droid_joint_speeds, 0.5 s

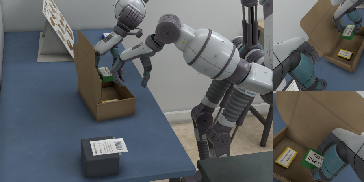R joints 67 23 -75 104 25 -83 68, 660 79 130, -1 -1 -100, 99 12 -1, 50, tips 22 21 153, 30 91 155, 6 91 155. L joints 28 45 -8 116 54 -80 -2, 616 327 208, -1 1 -100, -88 47 1, 62, tips 21 -17 153, 30 -99 155, 6 -99 154. Torso joints 543. Base. Camera 1015 1541 877, -28 -83 -49, -95 29 6

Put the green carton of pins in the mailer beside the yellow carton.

[-0.15, -0.09, -0.11, -0.29, -0.19, 0.26, 0.04, 0.70, 0.000, 0.000, 0.000, 0.000, 0.000, 0.000, 0.000, 0.000, 0.000, 0.00, 0.00, 0.00, 0.00, 0.00, 0.00, 0.00, 0.48, 0.000, 0.000, 0.000, 0.000, 0.000, 0.000, 0.000, 0.000, 0.000, 0.000, 0.000, 0.000, 0.000]
